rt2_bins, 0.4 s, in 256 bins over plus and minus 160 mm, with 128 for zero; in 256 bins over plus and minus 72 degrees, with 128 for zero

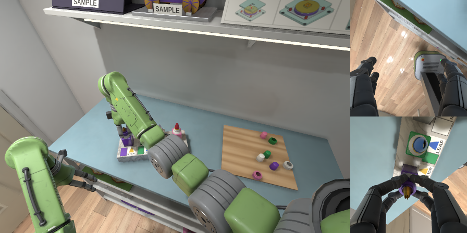R 591 136 136, 1 6 -100, -98 -21 -2, 2, tips 20 -8 144, 18 10 144, -18 14 145, -18 -17 146. L 395 334 74, 0 0 -100, 0 -100 0, 126, tips 18 74 147, 18 -74 147, -18 -74 147, -18 74 147. Base. Head -10 45. Camera 113 -13 681, 70 -12 -71, -17 -98 0

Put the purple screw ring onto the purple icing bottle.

0 127 130 128 128 128 43 255 128 128 128 128 128 128 128 128 128 128 128 128 128 128 128 128 128 128 0 128 128 128 128 128 128 128 128 128 128 128 128 128 128 128 128 128
